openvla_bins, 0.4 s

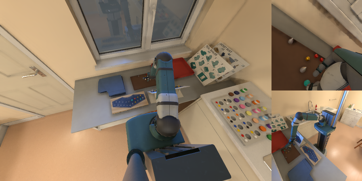R 153 -141 1115, 0 51 86, 4 -86 51, 11, tips 15 29 125, 15 65 126, 6 43 74. Base. Camera 933, 0 -51 -86

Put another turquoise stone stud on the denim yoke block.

128 137 143 128 128 128 20 128 130 128 128 127 128 128 128 128 128 128 128
